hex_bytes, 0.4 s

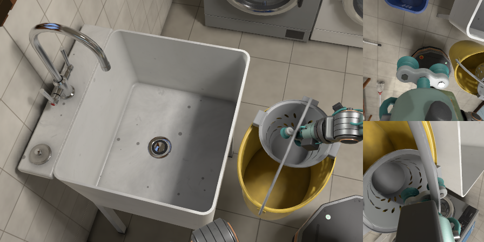R 222 1095 483, -59 77 24, -72 -63 28, 40. L -3 943 132, 0 100 0, 26 0 97, 40. Camera 1989, -7 89 44, 100 8 0

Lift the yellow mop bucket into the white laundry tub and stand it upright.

7F29286998008008000008037FE62E800800800000
